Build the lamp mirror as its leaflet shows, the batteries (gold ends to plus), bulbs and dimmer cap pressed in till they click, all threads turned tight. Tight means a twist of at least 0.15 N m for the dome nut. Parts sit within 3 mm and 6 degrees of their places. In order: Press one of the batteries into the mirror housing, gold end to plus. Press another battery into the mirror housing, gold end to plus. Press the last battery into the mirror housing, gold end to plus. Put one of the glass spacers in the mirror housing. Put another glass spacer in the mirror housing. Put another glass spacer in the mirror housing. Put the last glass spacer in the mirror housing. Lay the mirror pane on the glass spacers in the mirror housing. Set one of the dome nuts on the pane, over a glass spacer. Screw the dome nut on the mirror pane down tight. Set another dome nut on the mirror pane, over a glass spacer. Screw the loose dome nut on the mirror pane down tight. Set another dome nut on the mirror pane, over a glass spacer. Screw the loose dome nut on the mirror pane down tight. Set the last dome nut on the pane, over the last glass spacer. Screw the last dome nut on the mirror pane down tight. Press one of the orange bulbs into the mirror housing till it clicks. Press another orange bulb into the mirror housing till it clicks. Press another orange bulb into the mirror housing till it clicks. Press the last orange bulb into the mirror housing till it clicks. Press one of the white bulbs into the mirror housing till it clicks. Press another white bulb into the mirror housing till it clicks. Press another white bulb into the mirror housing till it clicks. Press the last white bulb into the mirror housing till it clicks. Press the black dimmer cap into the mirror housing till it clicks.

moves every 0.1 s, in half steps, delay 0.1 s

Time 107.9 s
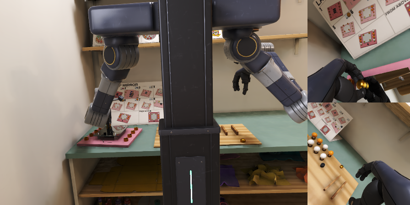C511 R600547546497599514480486597050t515514624i524579626m506579625r490541566l478539560e622550457 L421596600498600501496501400018t515470624i523437625m506437625r490459557l478459552e428554497

L498498500500588500500t500501500i500499500m500499500r500501501
L500498500502552498500t500502500i500498500m500498500
Lt500503500i500497500m500496500
Lm500497500
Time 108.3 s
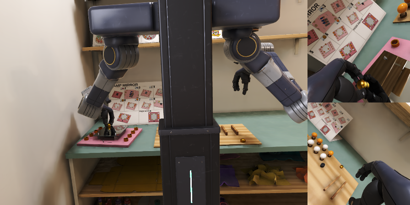C511 R600547546497599514480486597050t515514624i524579626m506579625r490541566l478539560e622550457 L421596600499600502449501414022t515472624i524435625m506436625r490460558l478459553e424548504

Li500499500
L500498498500492500500t500501500r500500502l500500501
L500498498500458500500l500500503
L502498498500422500500m500499500r500499504l500500503
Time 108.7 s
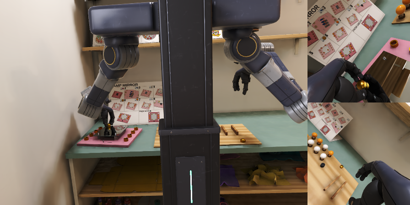C511 R600547546497599514480486597050t515514624i524579626m506579625r490541566l478539560e622550457 L421596600500600502451502413025t515473624i524433625m506433625r490460559l478459553e424548503

L502498498500408500500r500500504l500500503
L502498498502408500500r500500504
L502496500502408502500l500500502
L500496502500406502500r500500502l501502503e563522524
